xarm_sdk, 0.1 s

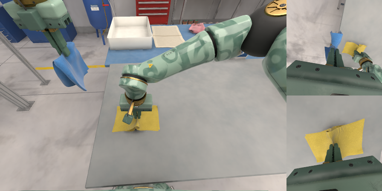R 392 25 40, 0 0 -100, 0 100 0, 3. L 482 244 280, 0 -1 -100, 0 -100 1, 3. Base. Head 0 52. Camera 162 0 467, 62 0 -78, 0 -100 0
right.set_servo_cartesian([392.5, 25.0, 40.0, 179.8, 0.2, -179.9])
right.set_gripper_position(23)
left.set_servo_cartesian([482.0, 243.8, 280.4, 179.5, -0.3, 0.3])
left.set_gripper_position(26)
base.move(0.0, 0.0, 0.0)
head.move(0.0, 51.5)

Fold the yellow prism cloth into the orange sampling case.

right.set_servo_cartesian([393.0, 24.0, 59.5, 179.6, 0.1, -180.0])
right.set_gripper_position(13)
left.set_servo_cartesian([482.0, 243.6, 280.2, 179.5, -0.3, 0.3])
left.set_gripper_position(41)
